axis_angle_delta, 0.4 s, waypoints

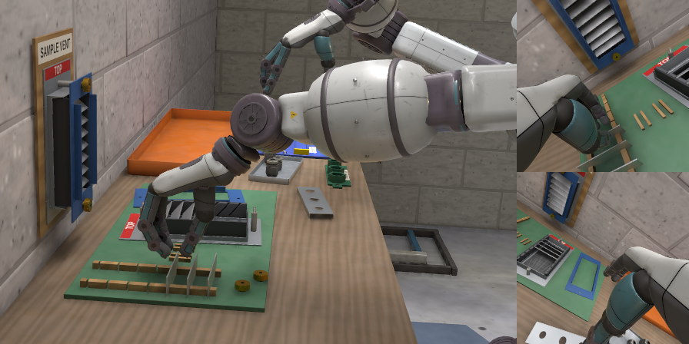R 700 -17 258, 0 0 -100, 100 0 0, 119, tips 21 -14 152, 30 130 154, 6 130 155. L 901 433 64, 8 -1 -100, -100 3 -8, 11, tips 21 -42 153, 30 -74 155, 6 -74 154. Base. Camera 757 1595 512, 1 -96 -26, -100 -3 5

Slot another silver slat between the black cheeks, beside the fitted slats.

right position: 0.0 0.0 0.0
left position: 0.0 0.1 -1.9; rotation: 0.04 0.82 0.58 0.9; thumb: 0.0 0.0 0.0; index: 0.0 0.1 0.0
